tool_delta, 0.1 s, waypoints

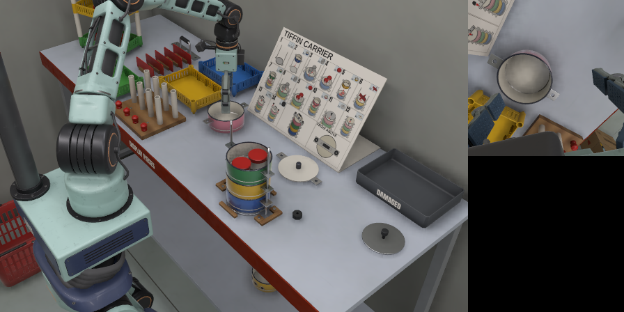R -23 883 1373, -1 100 0, -5 0 -100, 138. Base. Camera 1011, 0 63 78, 100 0 0

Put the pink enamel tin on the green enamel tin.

R489462526501500507500 B501501499
